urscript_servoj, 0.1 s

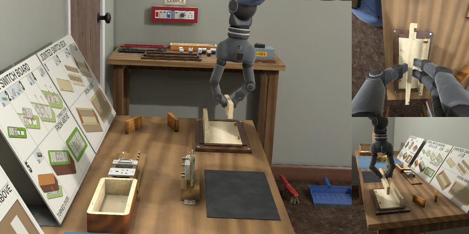R joints 1 124 23 125 -82 38 130, 509 -472 125, 8 2 -100, 99 12 9, 6, tips 0 -15 175, 15 13 177, -15 13 178. Torso joints 322. Base. Camera 429 1156 503, 14 -96 -26, -99 -15 3
servoj([0.0197, 2.1610, 0.4089, 2.1860, -1.4279, 0.6649, 2.2638])
rq_move(246)
set_thumb([0.000, -0.015, 0.175])
set_index([0.015, 0.013, 0.177])
set_middle([-0.015, 0.013, 0.178])
set_torso([0.322])
set_base([0.000, 0.000, 0.0000])

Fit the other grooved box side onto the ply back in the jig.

servoj([0.1175, 2.1646, 0.2437, 2.2428, -1.3700, 0.6250, 2.2429])
rq_move(255)
set_thumb([0.000, 0.009, 0.162])
set_index([0.015, -0.007, 0.168])
set_middle([-0.015, -0.008, 0.168])
set_torso([0.324])
